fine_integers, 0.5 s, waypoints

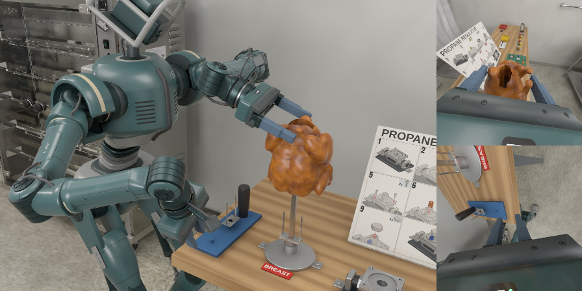R 481 -287 955, -10 49 -87, 8 -86 -50, 26. L 606 -99 1170, 92 16 -37, 12 -98 -14, 90. Base. Camera 955 -879 1468, -53 76 -38, 81 58 1
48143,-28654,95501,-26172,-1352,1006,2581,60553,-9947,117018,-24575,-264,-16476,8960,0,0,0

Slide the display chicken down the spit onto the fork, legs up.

48122,-28647,95520,-26173,-1354,1002,2581,60533,-9940,112585,-24568,-258,-16467,8041,22,48,-1
